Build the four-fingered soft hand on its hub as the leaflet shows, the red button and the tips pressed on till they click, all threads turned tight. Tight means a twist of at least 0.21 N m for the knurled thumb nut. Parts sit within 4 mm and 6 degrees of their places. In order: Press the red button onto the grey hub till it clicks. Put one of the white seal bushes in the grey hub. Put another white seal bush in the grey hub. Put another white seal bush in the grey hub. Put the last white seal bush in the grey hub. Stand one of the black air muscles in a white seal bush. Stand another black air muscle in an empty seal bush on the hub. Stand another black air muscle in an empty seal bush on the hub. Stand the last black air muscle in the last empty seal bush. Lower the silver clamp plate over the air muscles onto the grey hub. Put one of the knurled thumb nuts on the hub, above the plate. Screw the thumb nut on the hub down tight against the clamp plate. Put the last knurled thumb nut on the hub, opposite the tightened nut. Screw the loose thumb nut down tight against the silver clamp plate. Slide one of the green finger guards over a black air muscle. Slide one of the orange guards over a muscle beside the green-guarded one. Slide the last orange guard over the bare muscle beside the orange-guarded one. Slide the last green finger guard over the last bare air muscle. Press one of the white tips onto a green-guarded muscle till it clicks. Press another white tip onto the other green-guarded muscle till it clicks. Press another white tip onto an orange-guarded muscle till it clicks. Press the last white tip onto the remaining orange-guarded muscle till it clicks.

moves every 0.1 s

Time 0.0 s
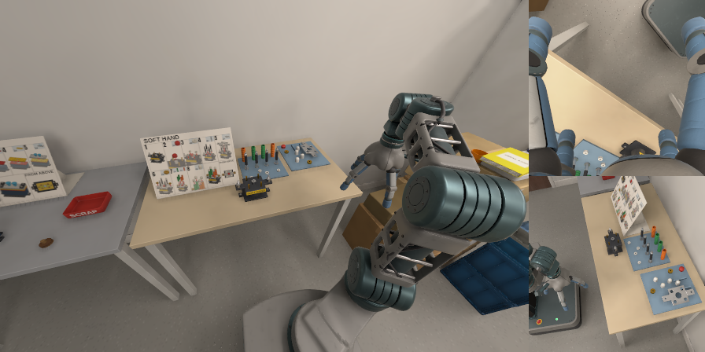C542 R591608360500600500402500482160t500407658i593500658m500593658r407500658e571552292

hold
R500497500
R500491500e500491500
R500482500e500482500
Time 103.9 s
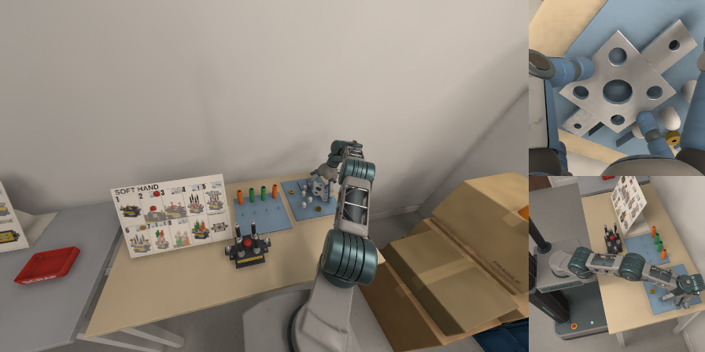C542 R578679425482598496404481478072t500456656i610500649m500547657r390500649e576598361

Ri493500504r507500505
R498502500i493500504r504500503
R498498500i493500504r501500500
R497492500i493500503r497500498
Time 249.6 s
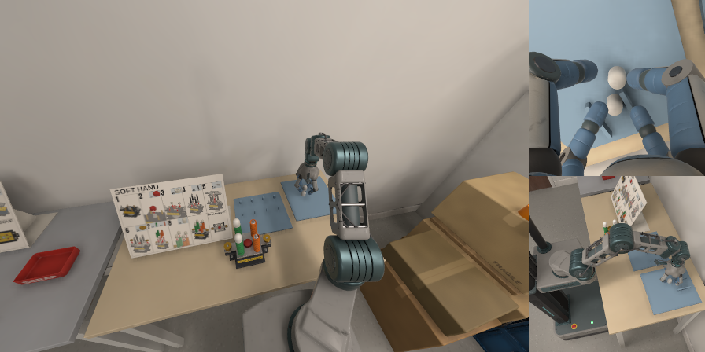C542 R554670416500600500448500586057t500460657i528500657m500536657r472500658e556575350

hold
Rm500504500
hold
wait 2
R500505500
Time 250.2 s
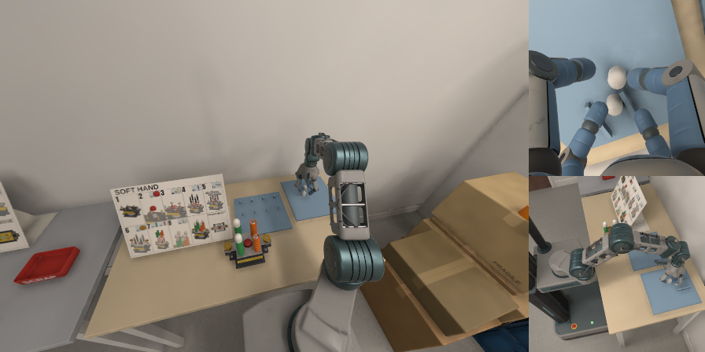C542 R554670416500600500448500586067t500457657i528500657m500543657r472500658e556575350

R500510501500499500500
R499518500
R499523500500498500500
R499520500
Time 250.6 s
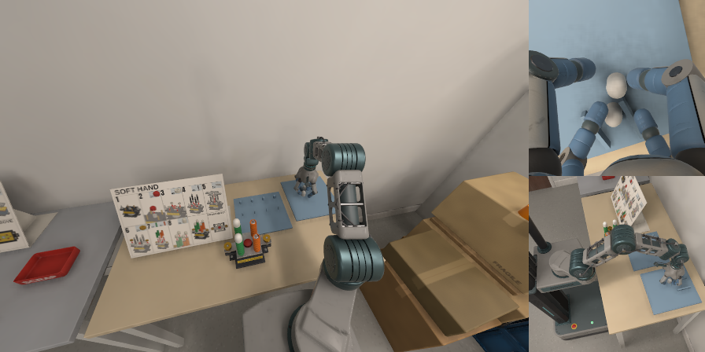C542 R554677416500600500447500585067t500457657i528500657m500543657r472500658e556578353

R500514500
hold
R500502500
hold
hold
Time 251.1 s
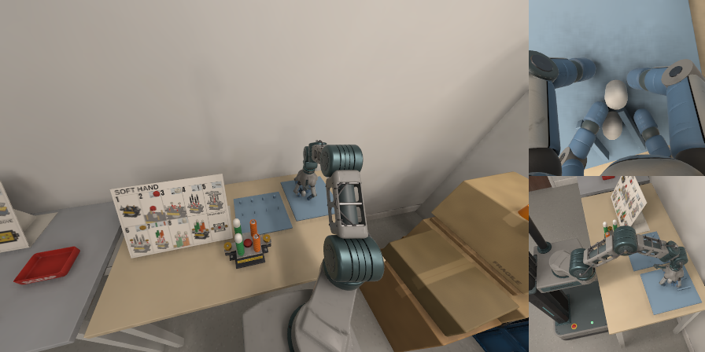C542 R554681416500600500446500584067t500457657i528500657m500543657r472500658e556579354

Ri496500500r504500500
hold
hold
Ri496500500r504500500
Ri496500500r504500500
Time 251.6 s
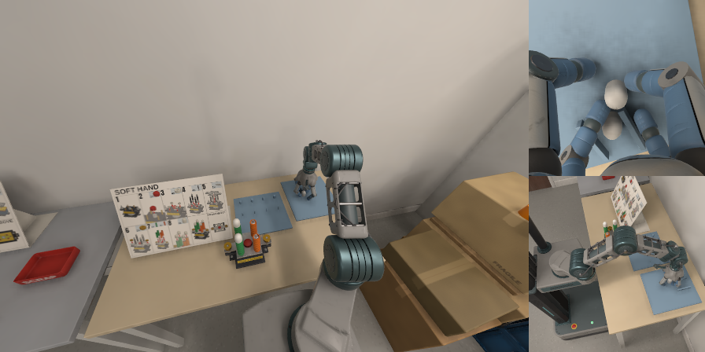C542 R554681416500600500446500584067t500457657i524500657m500543657r476500658e556579354

hold
Ri496500500r504500500
Ri496500500r504500500
hold
Ri496500500r504500500
Ri496500500r504500500
hold
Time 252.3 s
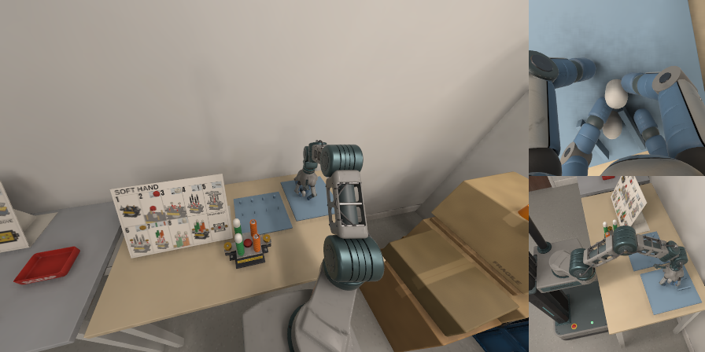C542 R554681416500600500446500584067t500457657i520500659m500543657r480500659e556579354

R500500500t500505500i498500499m500495500r503500498
R500494500r503500498
R499487498m500495500
R492478488500499500500t500504500m500495500
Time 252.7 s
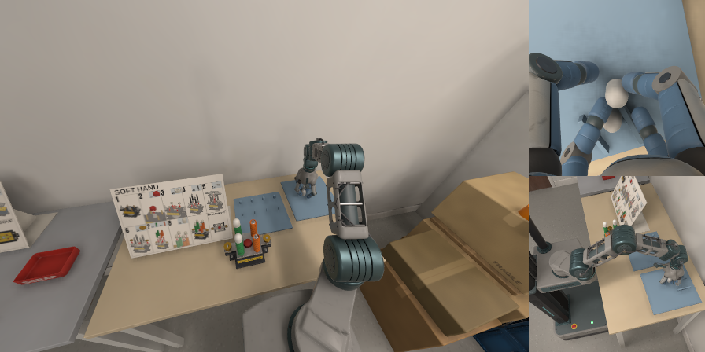C542 R554678416500600500446500584058t500461657i521500659m500539657r480500659e556578353

R484472477500497500500t500504500m500495500
R477470467500495500500t500504500m500495500
R473472461500494500500t500504500m500495500
R471474458499494500500t500504500m500495500
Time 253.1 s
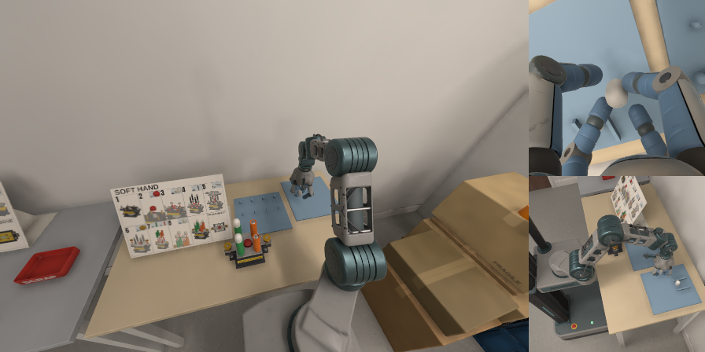C542 R543665401500600501440499580047t500467657i521500659m500532657r480500659e553566340

R471475458499494500500t500504500m500495500
R470475458499494500500t500504500m500495500
R470475457499494500500t500504500m500495500
R470476457499494500500t500504500m500495500
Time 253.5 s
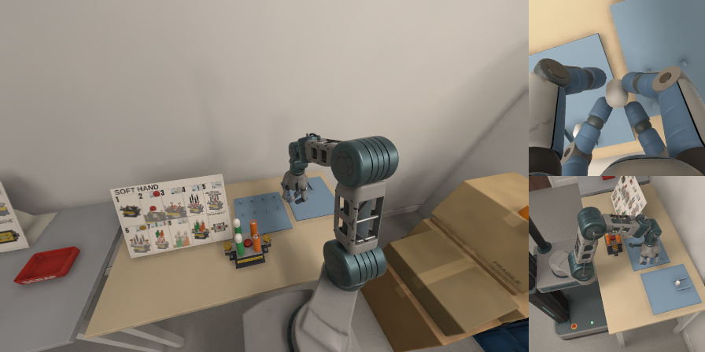C542 R531654383500600501433499575036t500472657i521500659m500527657r480500659e551557323

R470476457499494500500t500504500m500495500
R470476458499494500500t500504500m500495500e506492467
R470476457498493500500t500504500m500495500
R470476457498493501500t500504500m500495500
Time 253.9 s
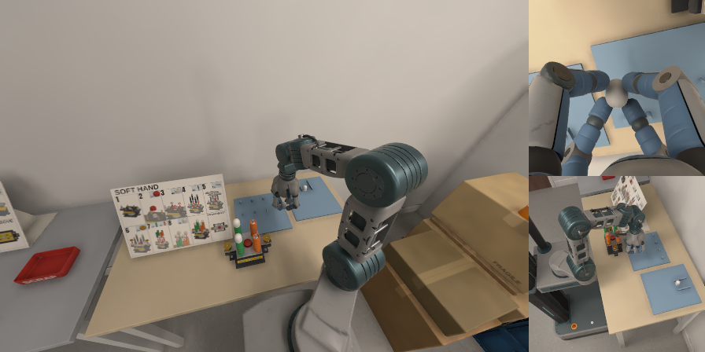C542 R520645367500600501428499569027t500476657i521500659m500522657r480500659e553553308

R469476458499494501500t500504500m500495500
R469476457499494500500t500504500m500495500
R470477457499494500500t500505500m500500499
R469479457499493500500t500504498i488500495m500492496r511500495
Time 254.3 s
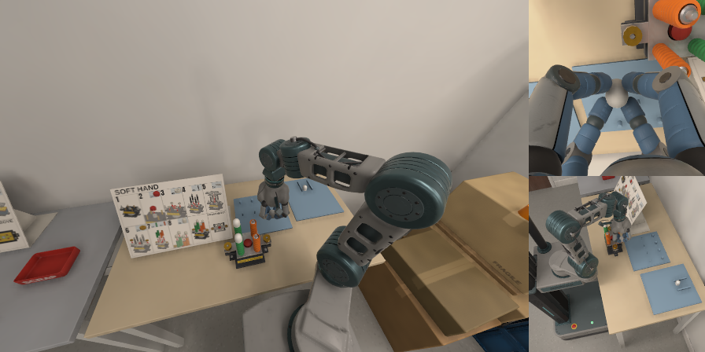C542 R506634347500600501421499561021t500480658i521500659m500520658r480500659e558552299

R469481457499493500500t500509495i480500490m500483491r519500490
R470486458498494500500t500513492i473500485m500476487r526500486
R473493462498495500500i474500485r525500486
R481503474499496500500
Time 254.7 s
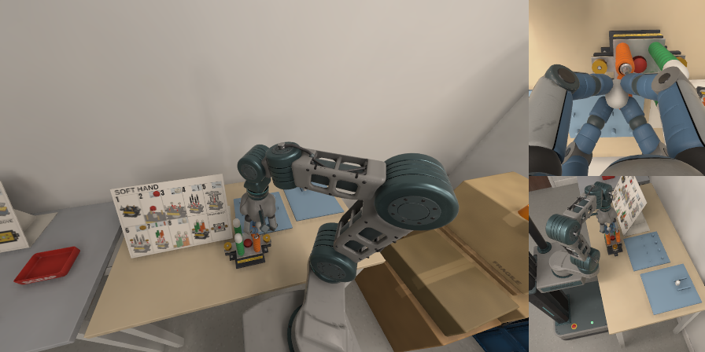C542 R495630330500600501416499554018t500481656i519500658m500518657r482500658e560553299

R490509487i475500486
R497507496
hold
hold
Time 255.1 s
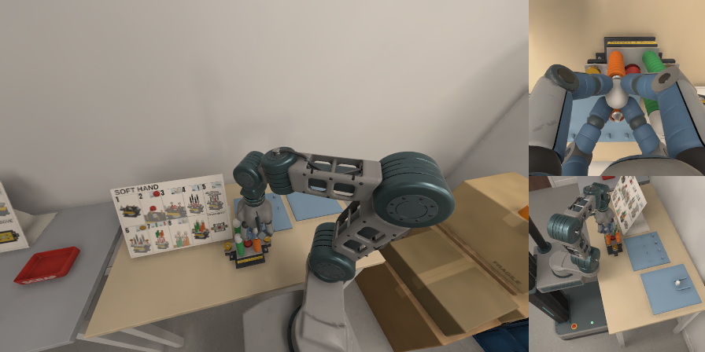C542 R493632328500600500416500554018t500481656i519500658m500518657r482500658e559553300

hold
R499502500
R499504500
R499506500
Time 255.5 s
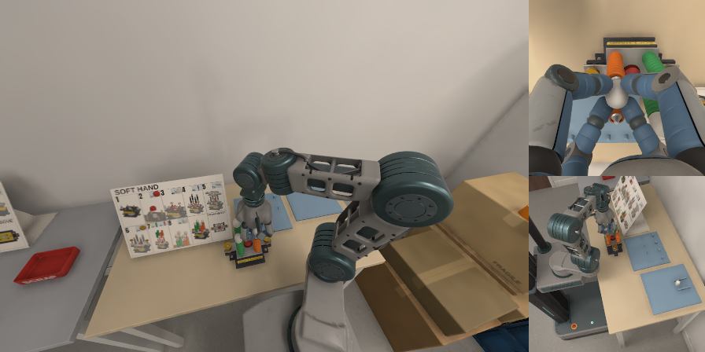C542 R493633328500600500416500554018t500481656i519500658m500518657r482500658e558553300

R500507500
R501508500
R501509500
R500510500
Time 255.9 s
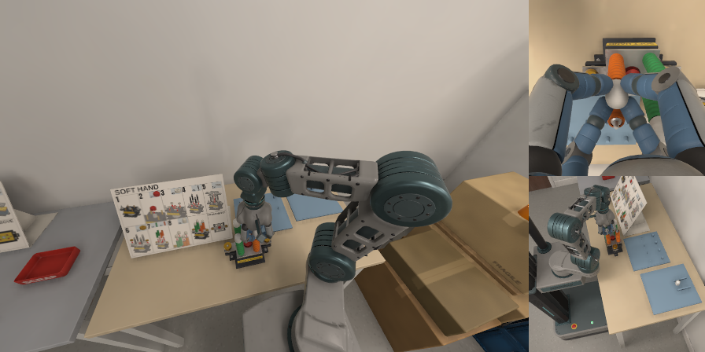C542 R493635328499600500416499554018t500481656i519500658m500518657r482500658e558553300

R500511500
R500509500
hold
R501503501
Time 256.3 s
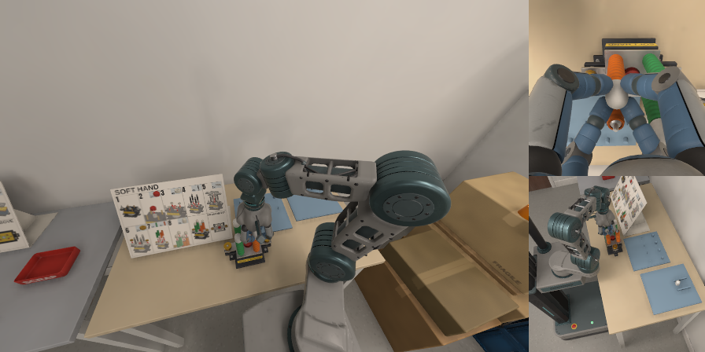C542 R493636328499600500416499554018t500481656i519500658m500518657r482500658e557553300

R501499500
R500499500
R500499500
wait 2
Rt500506497i487500494m500489494r513500494
R500498500t500500499i499500500m500499500r500500499
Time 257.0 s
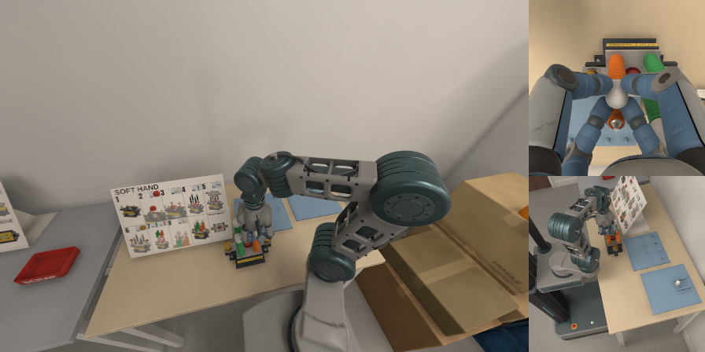C542 R493636328500600500416500554018t500481656i519500658m500518657r482500658e558553300

Rt500498500i502500500m500502500r498500500
R500496500t500496500i504500500m500504500r496500500
R500492500t500492501i509500499m500508500r491500500
R500486501t500492501i508500499m500508500r491500499
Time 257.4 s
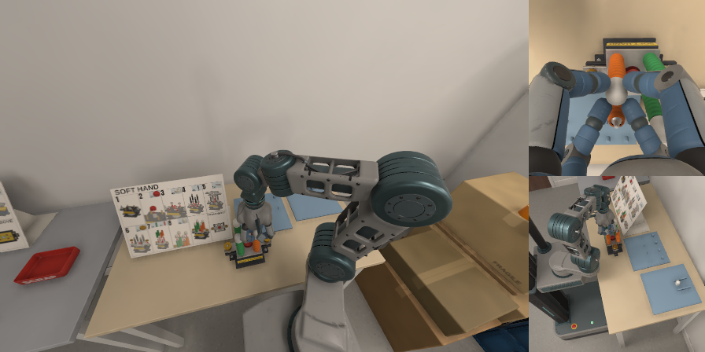C542 R493634328500600500416500554027t500476656i523500658m500522657r477500658e558553300

R502476503500499500500t500496501i505500499r494500499
R506469508500498500500
R514478520500495500500m500501500
R521493532500493499500
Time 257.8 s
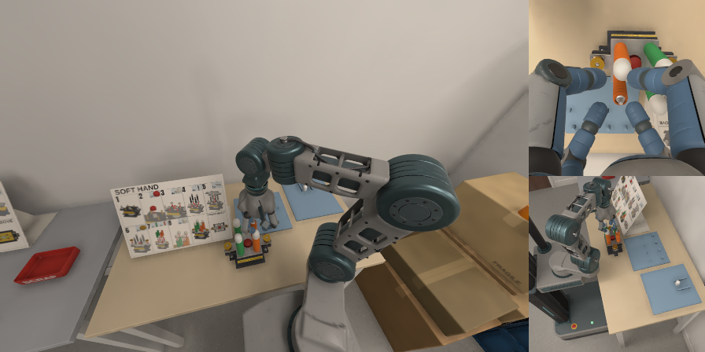C542 R495624330499600500414499551037t500472657i528500658m500528658r471500657e560553298

R527505540500491499500r501500500
R529511544500490500500
R530515544501490500500
R529517544501490500500
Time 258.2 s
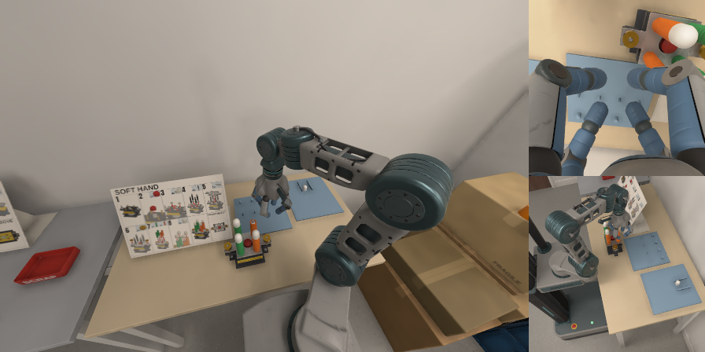C542 R507628350499600499407500538037t500472657i528500658m500528658r472500657e557552298

R529518544501490499500
R529520544501491499500
R529522543501491500500
R528522542502490500500
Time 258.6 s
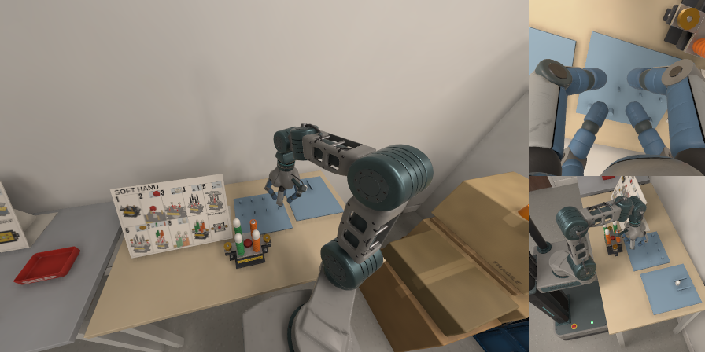C542 R519636368499600499403500524037t500472657i528500658m500528658r472500657e553552308

R528522543502490500500
R528522543502491499500
R528522543501491499500
R528522542501490500500
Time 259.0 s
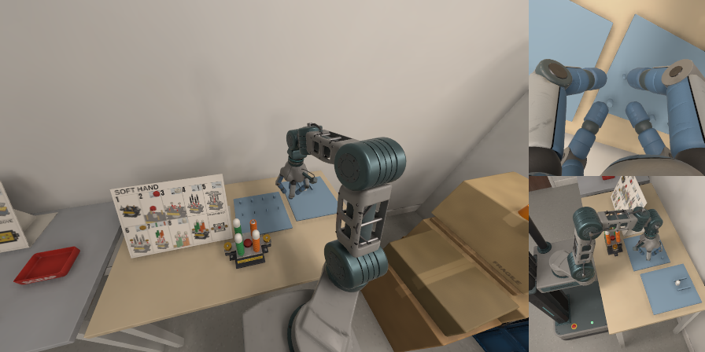C542 R530644384500600499401500512037t500472657i528500657m500528658r472500657e552556322

R528522542501490500500
R529522543501491500500
R528523543502491499500
R528523543502490499500e508527535
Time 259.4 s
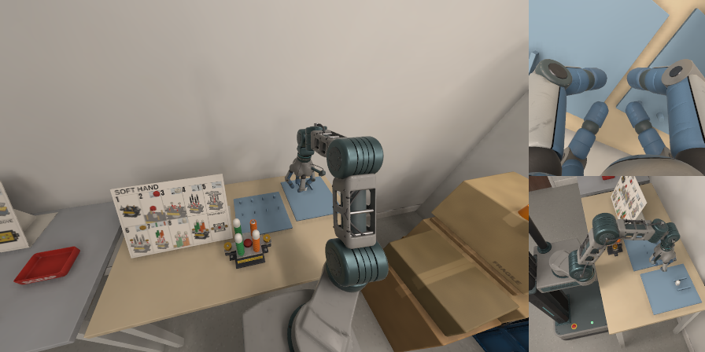C542 R543654404500600499400499496037t500472657i528500657m500528658r472500657e553564337

R527522542501490500500
R527523541501491500500
R524524538501492500500
R520524532501493499500
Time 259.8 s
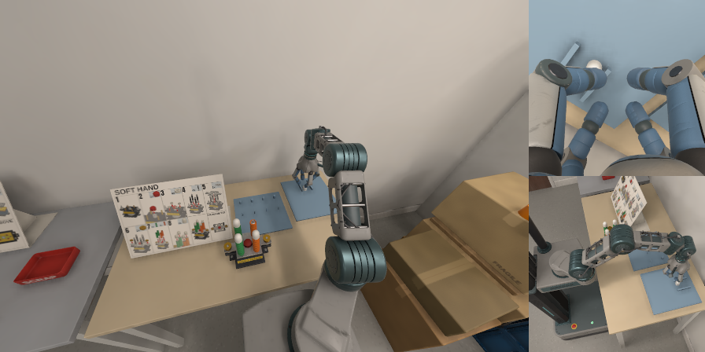C542 R553662419499600499401499484037t500472657i528500657m500528658r472500657e557578352

R513521520502495499500
R505516510
R501508504501499500500
hold
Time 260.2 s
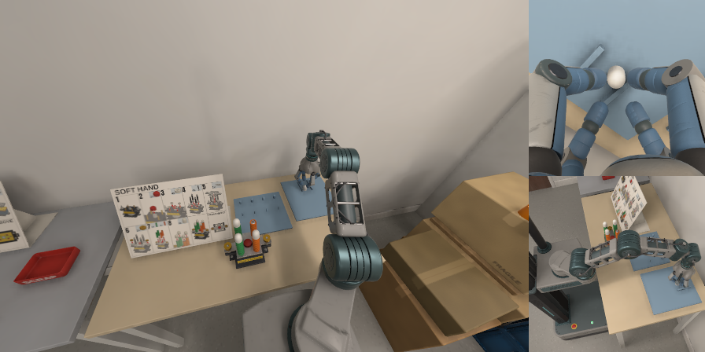C542 R558670427500600500402500478037t500472657i528500657m500528658r472500657e557585358

hold
hold
Rt500486500m500510500
Rt500477502m500514502
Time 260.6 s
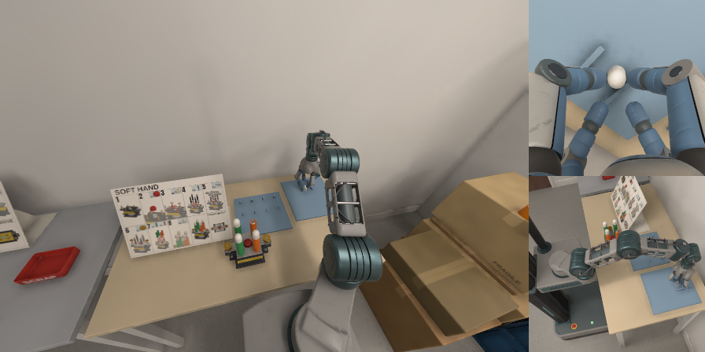C542 R558670427500600500403500478041t500470657i528500657m500529658r472500657e557585358

Rt500477501m500514501
Rt500476499m500515501
Rt500484499m500514500
Rm500514500
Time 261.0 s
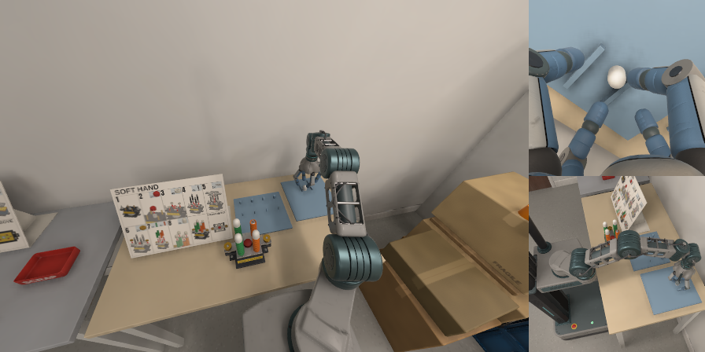C542 R558670427500600500402500478088t500440658i528500657m500547659r472500657e557585358

Rm500514499
Rm500513499
hold
hold
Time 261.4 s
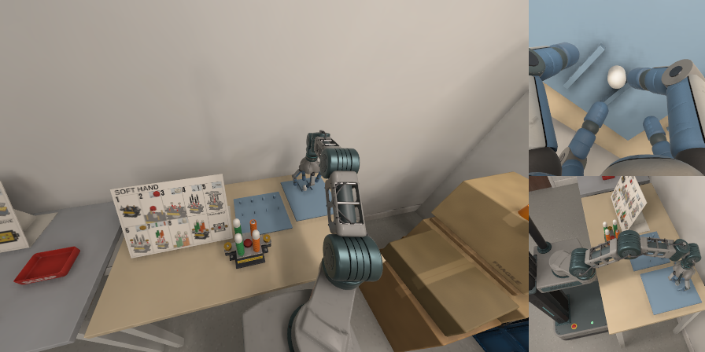C542 R558670427500600500402500478106t500436658i528500657m500562658r472500657e557585358

hold
R500505500
R500511500
R500518499
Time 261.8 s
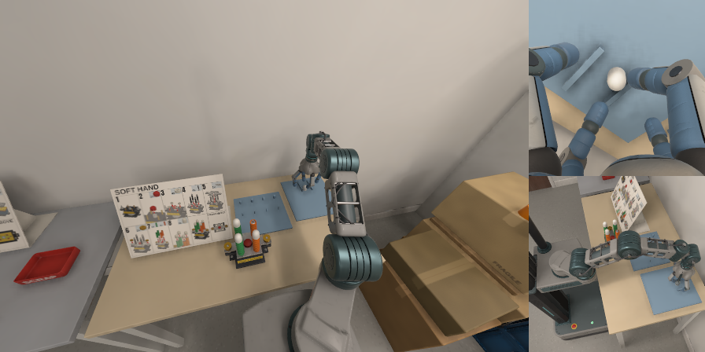C542 R558673427500600500402500478108t500436658i528500657m500564658r472500657e557586358

R500522499
R500520500
R500514500
R500507500
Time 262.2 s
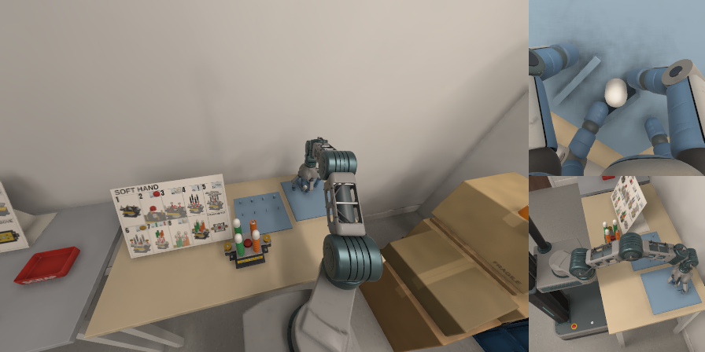C542 R558681427500600500403500478108t500436658i528500657m500564658r472500657e557589360

hold
hold
Ri496500501r504500501
hold
hold
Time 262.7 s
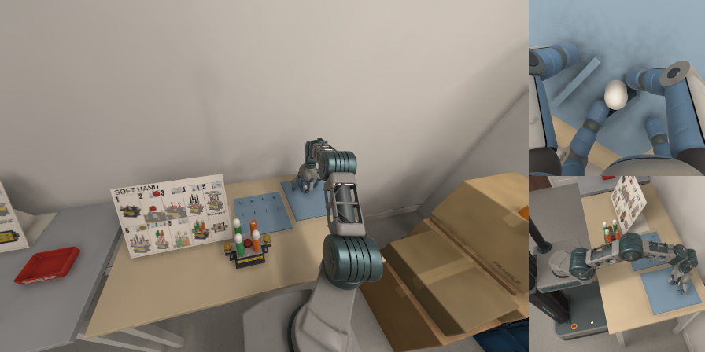C542 R558681427500600500402500478108t500436658i526500658m500564658r475500658e557589360

Ri496500501r504500501
Ri496500501r504500501
Ri496500500r504500500
Ri494500499r505500499
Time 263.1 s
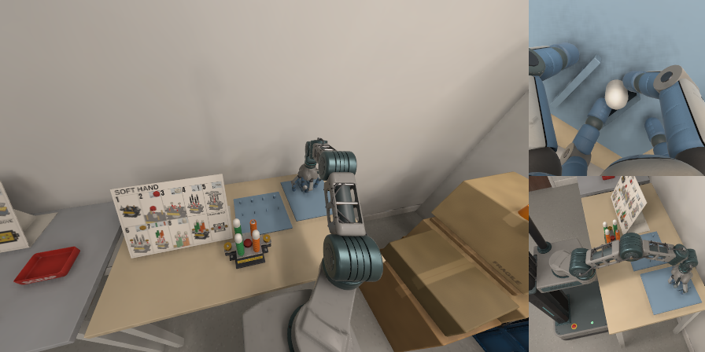C542 R558681427500600500402500478108t500436658i522500659m500564658r478500659e557589360

Ri494500499r505500499
Ri493500498r506500499
Ri492500497r506500498
Ri491500496r508500497
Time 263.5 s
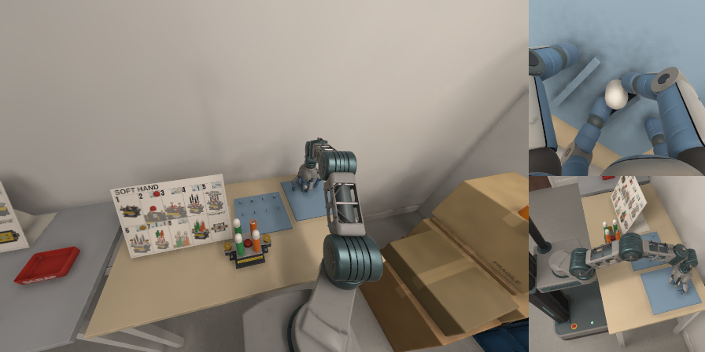C542 R558681427500600500402500478108t500436658i520500659m500564658r480500659e557589360

Rr509500496
R500499500t500504499i496500498m500496499r504500498
R500494500
R499486500t500505500m500496500
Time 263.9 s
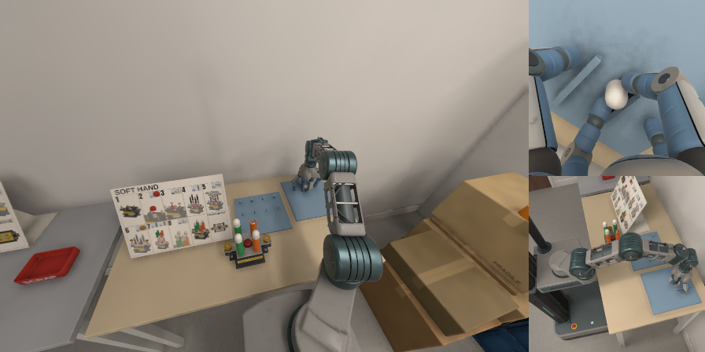C542 R558680427500600500402500478103t500439657i520500659m500561657r480500659e557588360

R497474496500501500500t500505500m500495500
R493464491500502500500t500505500m500495500
R486459482500505500500t500505500m500495500
R479461474500507500500t500505500m500495500
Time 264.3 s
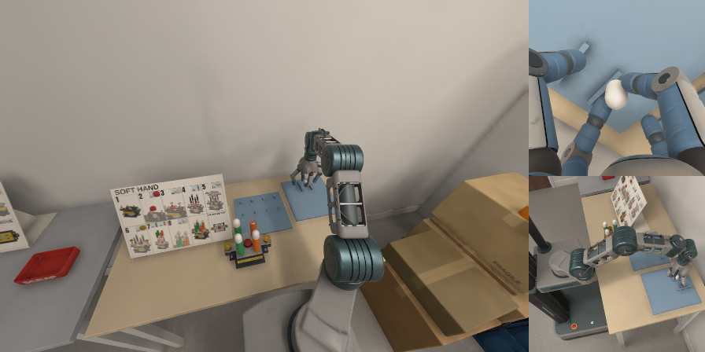C542 R553664421500600501401500483091t500446657i520500659m500556657r480500659e556579354

R473466468500509500500t500505500m500495500
R470471464499509500500t500505500m500495500
R469476462499510500500t500505500m500495500
R468479461499511501500t500505500m500495500e494478467
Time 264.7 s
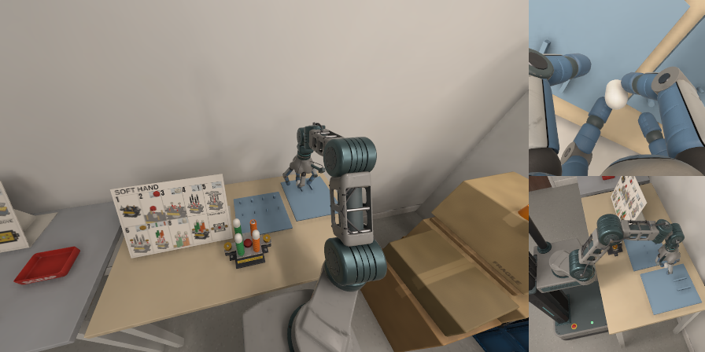C542 R541653406500600501400500497080t500452657i520500659m500550657r480500659e552566340

R467481460499511501500t500505500m500495500e495482467
R467481459499510500500t500505500m500495500e495483468
R466482460499510500500t500505500m500495500e495484469
R466482460498511501500t500505500m500495500
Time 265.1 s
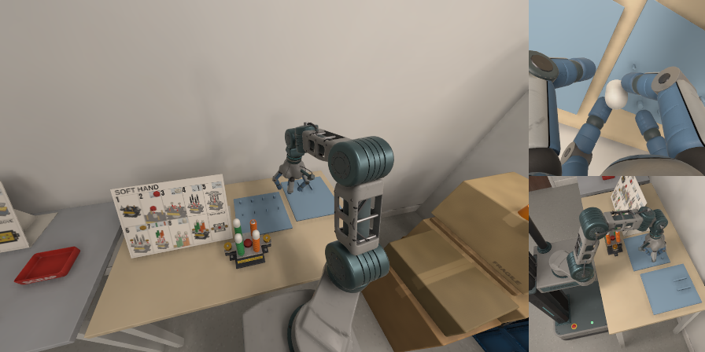C542 R527645389500600501401500513068t500458657i520500659m500545657r480500659e551558325

R466482460498511501500t500505500m500495500
R467482460499511500500t500505500m500495500
R467482459499510500500t500505500m500495500
R466482459499510501500t500505500m500495500
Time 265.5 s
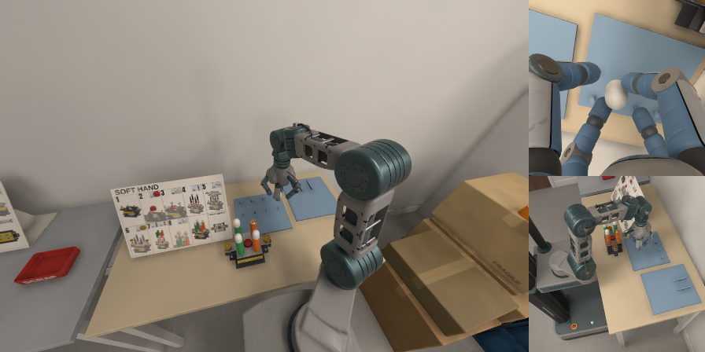C542 R515638374500600501404500527058t500463657i520500659m500540657r480500659e550553313

R466482460499511501500t500505500m500495500
R466482460499511500500t500505500m500495500
R466484459498511500500t500505500m500495500
R466488459498510500500t500505500m500495500
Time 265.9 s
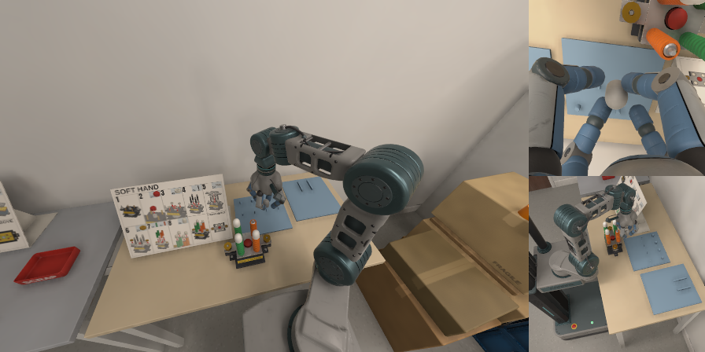C542 R500630355500600501410500544044t500470657i520500659m500533657r480500659e551552305

R468494462499510501500t500505500m500495500
R471501466499509501500t500505500m500495500
R481507478499506500500t500505500m500495500
R490510490t500505500m500495500
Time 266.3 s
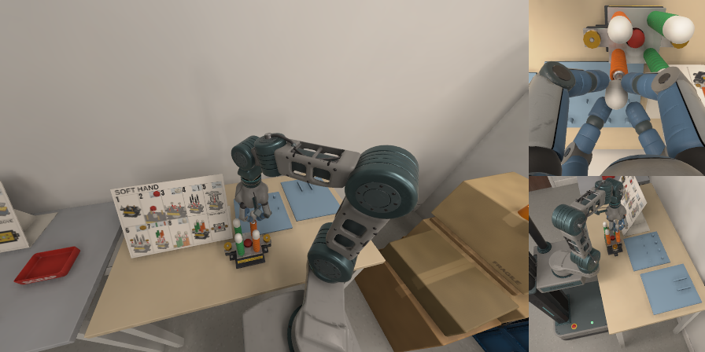C542 R490631343500600501415500553033t500476657i520500659m500528657r480500659e550552303

R497508497t500505500m500495500
Rt500505500m500495500
R500500500t500505500m500495500
Rt500499500m500495500
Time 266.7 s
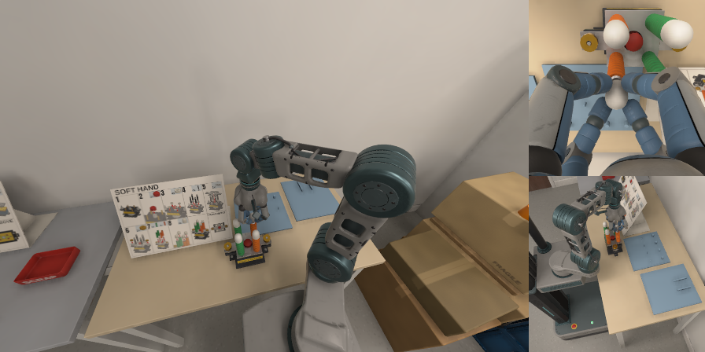C542 R490632342500600500415500553024t500480658i520500659m500523657r480500659e549552304

Rm500495500
Rt500499499m500495500
Rt500502499i495500498m500499499r505500498
Rt500508497i487500494m500491495r513500494
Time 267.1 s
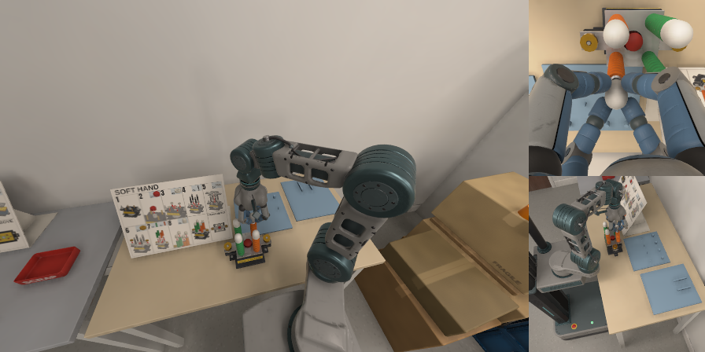C542 R490632342500600500415500553022t500479657i520500659m500520658r480500659e549552304

Rt500513494i478500488m500483490r522500488
Rt500515493i473500485m500478488r527500485
hold
hold
R500502499
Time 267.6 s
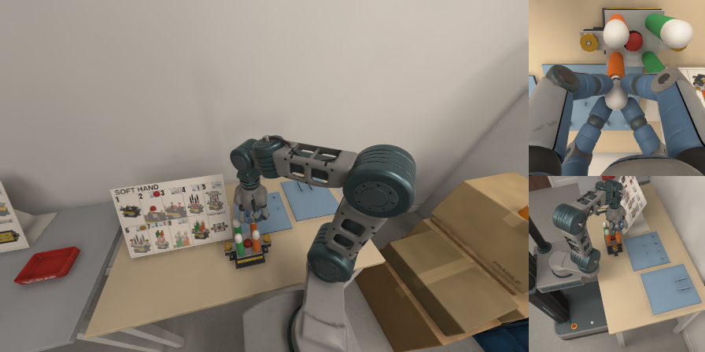C542 R490632342500600500415500553018t500481657i519500658m500518657r481500658e549552304

R500505499
R500506500
R501507500
R501508500
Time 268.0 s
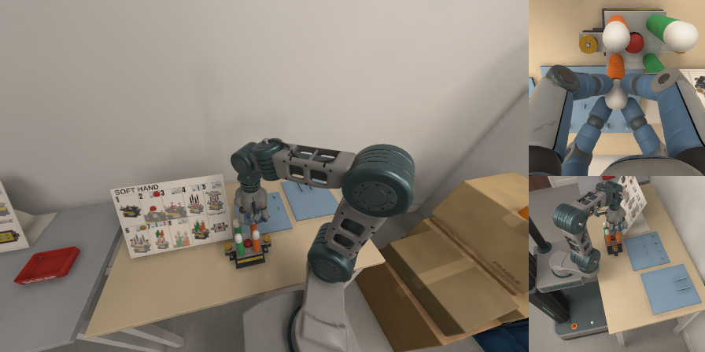C542 R490635342500600500415500553018t500481657i519500658m500518657r481500658e549552304

R500509500
R500510500
R500511500
hold
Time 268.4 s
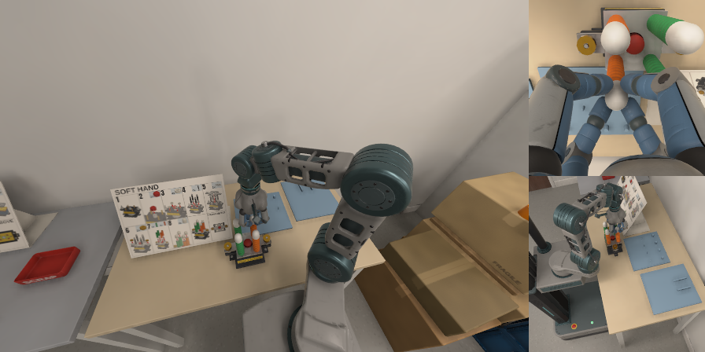C542 R490637342500600500415499553018t500481657i519500658m500518657r481500658e548552304

hold
R500502500
R500498500
R500498500
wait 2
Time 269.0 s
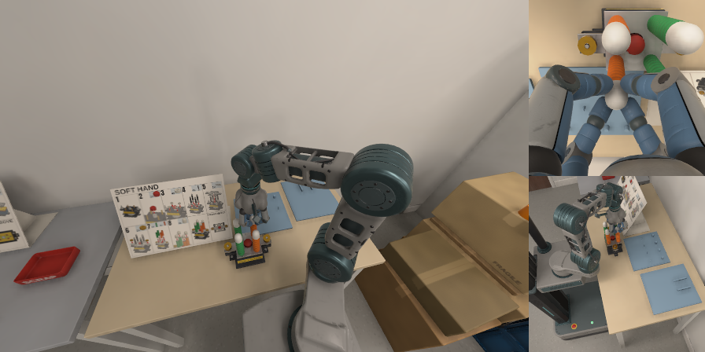C542 R490637342500600500415500553018t500481657i519500658m500518657r481500658e548552304

hold
hold
R500497500
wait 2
R500497500t500511495i480500490m500484492r520500490
R500496500t500504498i493500497m500494497r507500497
Rt500499500i501500500m500501500r499500500
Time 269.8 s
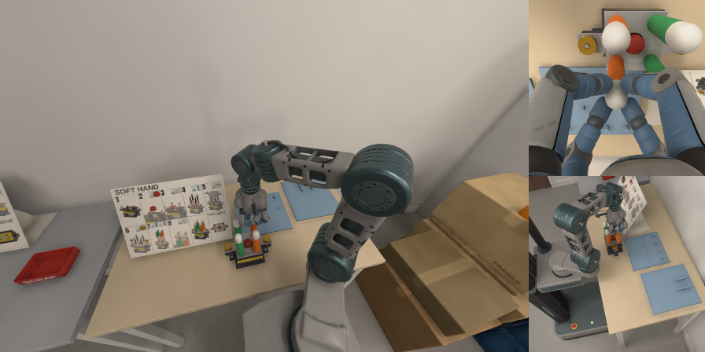C542 R490636342500600500415500553020t500480657i519500659m500519657r480500659e548552304

R500495500t500497500i503500500m500503500r497500500
R500491500t500495500i505500500m500505500r495500500
R500486499t500482500i519500498m500518500r481500498
R500475498t500477500i524500498m500523500r476500498
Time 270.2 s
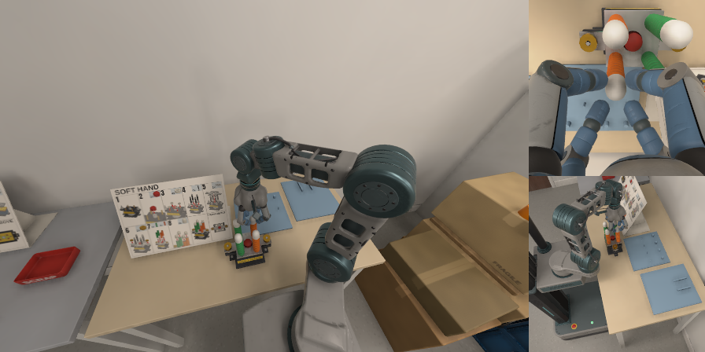C542 R490631342500600500415500553041t500469657i530500658m500529657r470500658e549552303

R501466495t500482500i519500499r481500499
R500465483m500511500
R499470468
R499480456
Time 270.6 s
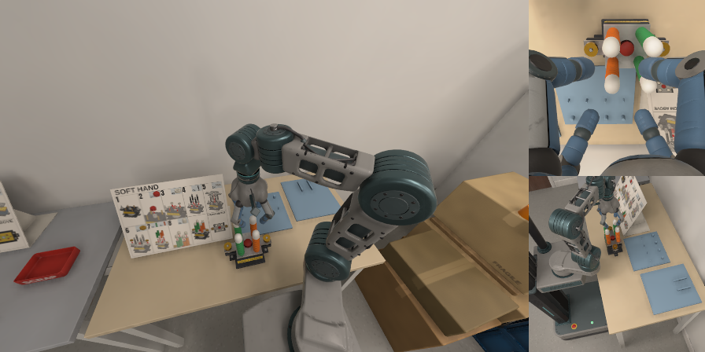C542 R490617333499600501415499553069t500456657i544500658m500544657r456500658e554553301

R499490450
R499496452
R499497457
R500497468
